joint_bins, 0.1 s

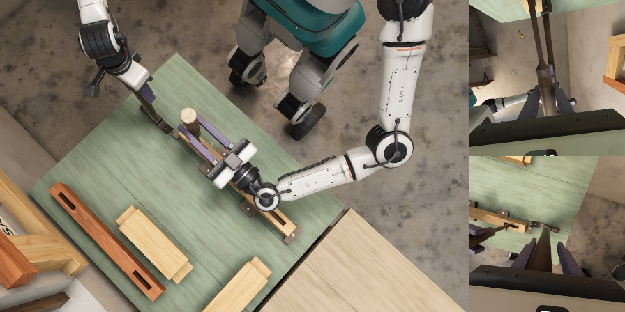R joints 96 25 -99 82 -80 83 48, 509 -105 207, -4 5 -100, 14 -99 -5, 55. L joints 40 40 -58 74 -19 65 71, 486 51 233, 1 -99 12, 100 1 0, 34. Torso joints 382. Base. Camera 612 318 1144, -15 -14 -98, -69 72 0

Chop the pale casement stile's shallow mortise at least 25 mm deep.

128 128 128 128 128 128 128 108 128 128 128 128 128 128 128 48 128 128 128 128
